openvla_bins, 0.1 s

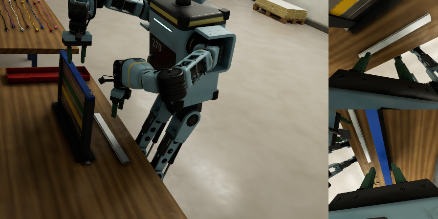R -376 -210 1419, -18 85 49, -86 10 -49, 46. L -208 5 1479, -20 85 49, 25 -44 86, 70. Base. Camera 946, 20 -85 -49

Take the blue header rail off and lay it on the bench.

128 128 128 128 130 129 106 124 143 136 121 159 145 162 128 128 128
